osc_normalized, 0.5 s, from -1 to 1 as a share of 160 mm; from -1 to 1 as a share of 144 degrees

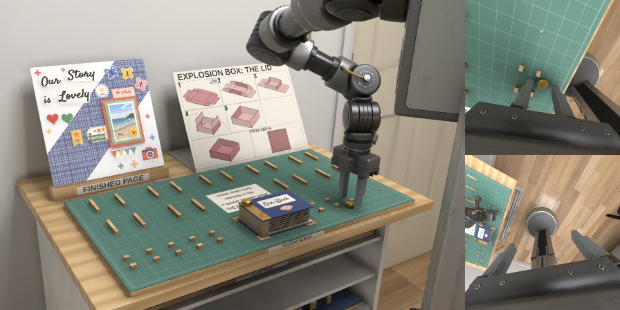R 305 -86 1318, 0 0 -100, 0 -100 0, 110. L 379 243 883, 0 0 -100, -57 -82 0, 38. Base. Camera -842 189 1448, 89 27 -37, 30 -95 3

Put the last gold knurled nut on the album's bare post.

[0.000, 0.000, 0.000, 0.000, 0.000, 0.000, -1.00, -0.002, -0.003, -0.061, 0.000, 0.000, 0.002, 0.31, 0.000, 0.000, 0.000]
